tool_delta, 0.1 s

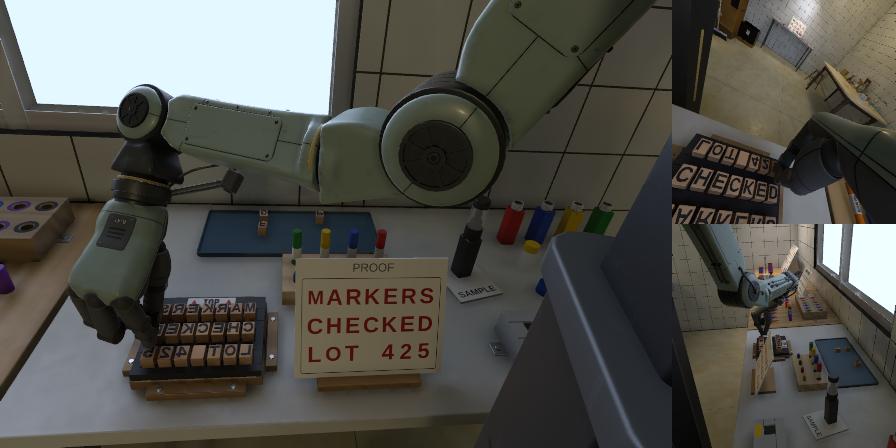R -207 405 354, 0 100 1, -21 1 -98, 0, tips 18 48 149, 25 60 150, 8 52 83, -14 49 74. Base. Camera 470, 4 54 84, 100 -8 0

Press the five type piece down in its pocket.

R495480498500500500500t501501500i497502500m500501500r500500499 B500500500
